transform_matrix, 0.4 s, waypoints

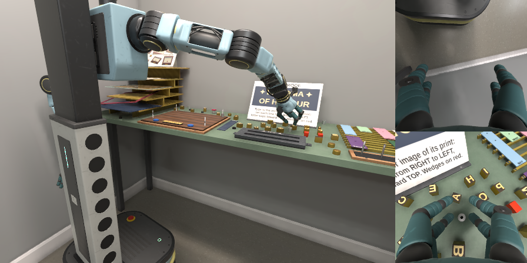R 613 -550 861, 63 -23 -75, -34 -94 0, 27, tips 18 -22 131, 19 21 131, -19 22 131, -19 -22 131. L -41 357 480, -19 0 -98, -98 0 19, 112, tips 19 66 131, 19 -66 131, -19 -66 131, -19 66 131. Base. Camera -405 -775 1074, 76 59 -29, 62 -79 2
right matrix: 0.701 -0.341 0.626 0.613 -0.256 -0.940 -0.226 -0.550 0.666 -0.002 -0.746 0.861; gripper: 0.027; thumb: 0.018 -0.022 0.131; index: 0.019 0.021 0.131; middle: -0.019 0.022 0.131; ring: -0.019 -0.022 0.131
left matrix: 0.002 -0.982 -0.187 -0.041 -1.000 -0.002 0.001 0.357 -0.002 0.187 -0.982 0.480; gripper: 0.112; thumb: 0.019 0.066 0.131; index: 0.019 -0.066 0.131; middle: -0.019 -0.066 0.131; ring: -0.019 0.066 0.131
base: 0.000 0.000 0.000

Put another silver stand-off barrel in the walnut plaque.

right matrix: 0.701 -0.341 0.627 0.612 -0.256 -0.940 -0.226 -0.551 0.666 -0.002 -0.746 0.833; thumb: 0.019 -0.022 0.131; index: 0.019 0.022 0.131; ring: -0.019 -0.022 0.132
left matrix: 0.002 -0.982 -0.187 -0.041 -1.000 -0.002 0.000 0.357 -0.001 0.187 -0.982 0.480
